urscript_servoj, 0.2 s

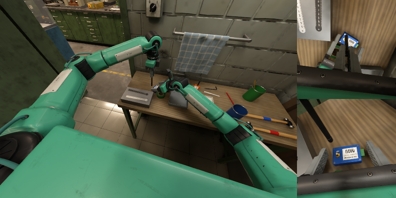R joints 51 16 -61 88 -122 48 -8, 661 112 836, 35 73 -59, 90 -43 0, 81. L joints 81 30 -73 89 -99 102 142, 645 146 947, 1 0 -100, 100 -7 1, 6. Torso joints 574. Base. Camera 129 21 1359, 60 17 -78, 28 -96 0
servoj([0.8940, 0.2772, -1.0702, 1.5376, -2.1288, 0.8354, -0.1426]) # right
rq_move(66) # right
servoj([1.4069, 0.5306, -1.2693, 1.5510, -1.7340, 1.7796, 2.4808]) # left
rq_move(240) # left
set_torso([0.574])
set_base([0.000, 0.000, 0.0000])

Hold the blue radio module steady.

servoj([0.8752, 0.2818, -1.0734, 1.5289, -2.1418, 0.8152, -0.1452]) # right
servoj([1.3923, 0.5023, -1.2791, 1.5493, -1.7487, 1.7630, 2.5063]) # left
rq_move(255) # left
